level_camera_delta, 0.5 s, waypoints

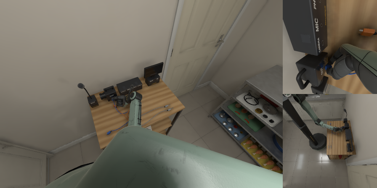R -238 788 540, -97 12 21, 15 98 12, 0, tips 16 46 147, 22 70 151, 8 54 76, -14 52 67. Base. Head -71 53. Camera 1694, 0 80 60, 100 0 0

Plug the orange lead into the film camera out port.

R506497489495497498500t504525489i505468486m500500500r500500500
